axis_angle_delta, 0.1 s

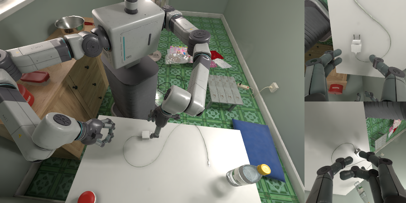R 466 -390 144, 2 55 -83, -41 76 50, 0, tips 0 -14 140, 12 16 146, -12 -21 107. L 532 -230 100, -20 -26 -94, 80 -61 0, 66, tips 0 43 146, 12 -40 146, -12 -40 146. Camera 747 -425 697, -45 39 -80, 63 78 3

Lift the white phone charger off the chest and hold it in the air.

right position: 0.1 0.0 -1.0; rotation: 0.79 -0.19 0.58 2.6; gripper: 0.0; thumb: 0.0 0.0 0.0; index: 0.0 0.0 0.0; middle: 0.0 0.0 -0.1
left position: -0.2 -0.7 -1.9; rotation: -0.28 0.16 0.95 1.7; gripper: 7.3; thumb: 0.0 0.3 0.0; index: 0.0 -0.4 0.0; middle: 0.0 -0.4 0.0
